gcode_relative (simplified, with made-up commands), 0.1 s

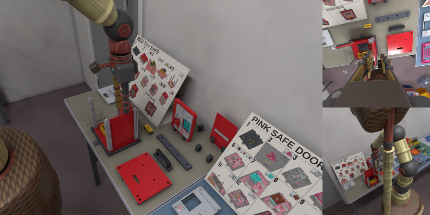R 472 -24 1026, 2 1 -100, -13 -99 -1, 26. Base. Camera 207 -564 1514, 48 60 -63, 81 -58 7

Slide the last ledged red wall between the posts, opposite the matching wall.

G91 G1 X20.2 Y-11.5 Z2.3 A0.0 B0.0 C-4.8 S27.1
